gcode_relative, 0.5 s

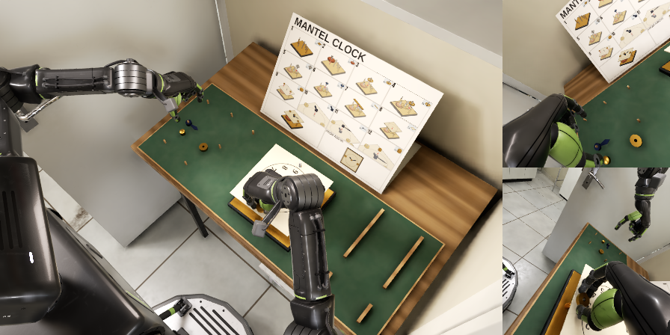R 421 -32 104, 0 0 -100, 2 100 0, 17, tips 15 32 124, 24 63 125, 7 63 125, -10 42 56, -22 42 51. L 498 295 132, 0 1 -100, -100 0 0, 45, tips 15 -6 125, 15 -87 125, 6 -44 74, -10 -41 66, -21 -40 59. Base. Camera 153 -343 1007, 32 39 -87, 68 -73 -8

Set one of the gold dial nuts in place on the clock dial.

T1 G91 G1 X-1.4 Y0.1 Z0.1 A0.0 B-0.3 C-44.2 S1.9
T1 M100 (thumb) -0.5 -6.3 2.2
T1 M100 (index) 0.1 4.0 0.8
T1 M100 (middle) -0.2 3.0 0.9
T1 M100 (ring) 0.4 1.1 -0.7
T2 G91 G1 X-0.5 Y-0.2 Z0.3 A0.0 B0.0 C0.0 S44.4
